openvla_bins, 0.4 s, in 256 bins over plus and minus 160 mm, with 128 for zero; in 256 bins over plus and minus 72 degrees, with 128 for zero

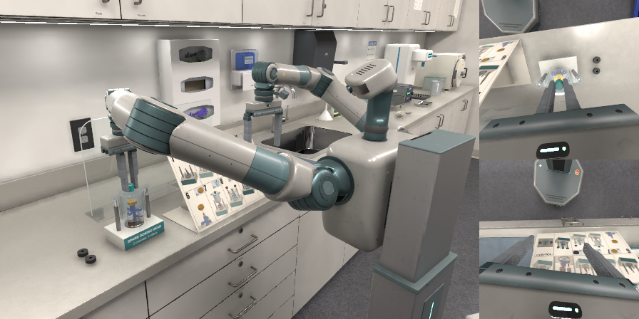R 84 -48 1265, 0 94 34, -78 21 -59, 128. L -335 80 1075, 0 94 34, -64 26 -72, 21. Base. Camera 615, 0 -94 -34

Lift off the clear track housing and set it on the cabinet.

128 128 128 128 128 128 255 128 76 110 128 128 128 22 128 128 128
